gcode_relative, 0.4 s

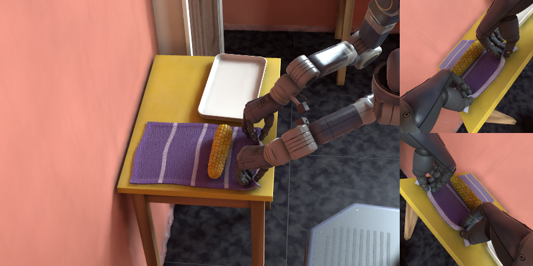R 415 -13 757, 8 4 -100, 91 40 9, 3, tips 15 34 125, 21 52 126, 4 52 126, -13 48 122, -27 52 110. L 405 133 757, 9 -2 -100, -96 28 -9, 3, tips 15 -34 125, 21 -52 126, 4 -52 126, -13 -50 122, -28 -54 109. Base. Camera 224 1228 2008, 20 -69 -70, -97 -21 -7

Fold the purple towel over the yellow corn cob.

T1 G91 G1 X-1.7 Y0.3 Z4.3 A0.0 B0.0 C0.0 S0.0
T1 M100 (thumb) 2.2 19.6 -8.3
T1 M100 (index) -1.5 -9.9 -4.1
T1 M100 (middle) 0.6 -3.9 -2.4
T2 G91 G1 X-2.2 Y0.2 Z5.6 A0.0 B0.0 C0.0 S0.4
T2 M100 (thumb) 1.3 -11.1 -3.8
T2 M100 (index) -0.6 6.5 -1.8
T2 M100 (middle) -0.2 3.7 -1.5
T2 M100 (ring) 0.0 1.7 0.1
T2 M100 (little) -0.2 3.2 0.1
